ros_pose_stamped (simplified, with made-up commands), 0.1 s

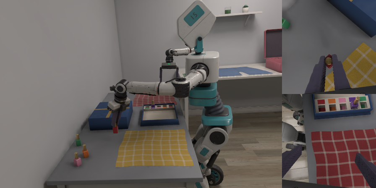R 339 -244 176, 0 39 -92, 100 0 0, 128. L 505 516 121, 36 -14 -92, -39 -92 -1, 15. Base. Camera -50 1553 648, 33 -90 -29, -94 -32 -8
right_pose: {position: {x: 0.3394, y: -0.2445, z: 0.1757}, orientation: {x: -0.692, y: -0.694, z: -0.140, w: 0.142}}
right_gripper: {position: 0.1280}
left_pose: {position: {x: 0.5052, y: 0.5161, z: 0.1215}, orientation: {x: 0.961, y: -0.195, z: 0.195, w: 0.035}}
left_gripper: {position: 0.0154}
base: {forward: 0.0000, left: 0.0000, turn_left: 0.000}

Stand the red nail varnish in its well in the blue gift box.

right_pose: {position: {x: 0.3394, y: -0.2446, z: 0.1755}, orientation: {x: -0.692, y: -0.694, z: -0.140, w: 0.142}}
left_pose: {position: {x: 0.4971, y: 0.4512, z: 0.1245}, orientation: {x: 0.910, y: -0.362, z: 0.186, w: 0.073}}
left_gripper: {position: 0.0085}
base: {forward: -0.0001, left: 0.0000, turn_left: 0.000}
